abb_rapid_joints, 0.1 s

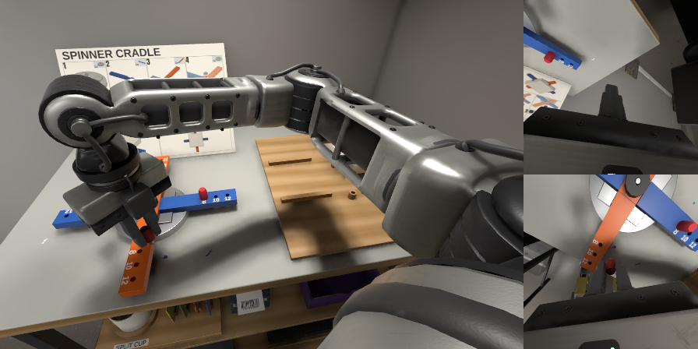R joints 85 26 -80 106 -92 98 64, 399 -61 89, 0 0 -100, 26 -97 0, 17. L joints 110 44 -108 114 -114 69 77, 516 159 133, 58 0 -81, 0 100 0, 0. Torso joints 383. Base. Head -40 40. Camera 105 -55 405, 58 -49 -64, -65 -76 0
T_ROB_R: MoveAbsJ [85.3,26.3,-80.4,105.7,-91.9,98.5,63.9], vmax, fine, tool0;
T_ROB_R: g_MoveTo 16.7;
T_ROB_L: MoveAbsJ [109.9,43.7,-108.5,114.2,-113.7,68.7,76.8], vmax, fine, tool0;
T_ROB_L: g_MoveTo 0.0;
Set_torso [382.6];
Set_base [0.0,0.0,0.0];
Set_head [-40.3,40.2];

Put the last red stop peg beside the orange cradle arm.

T_ROB_R: MoveAbsJ [84.2,23.5,-81.5,102.6,-93.9,96.9,63.4], vmax, fine, tool0;
T_ROB_R: g_MoveTo 0.0;
Set_base [-0.2,0.0,0.0];
Set_head [-40.2,40.2];
